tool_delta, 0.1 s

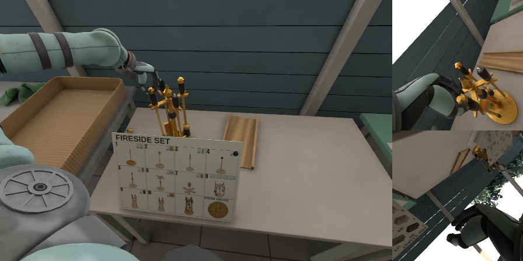R 598 383 50, 73 2 68, -68 5 73, 16, tips 13 25 105, 20 54 105, 6 53 105. L -169 363 530, -1 100 0, -58 -1 -81, 16, tips 14 -24 104, 21 -53 105, 5 -53 105. Base. Head 32 44. Camera 701, -3 73 68, 100 4 0

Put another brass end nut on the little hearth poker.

R500500500500500500499t500500500i500500500m500500500 L499499500502500548485t501480493i498510497m500510496 B500500500 E499500
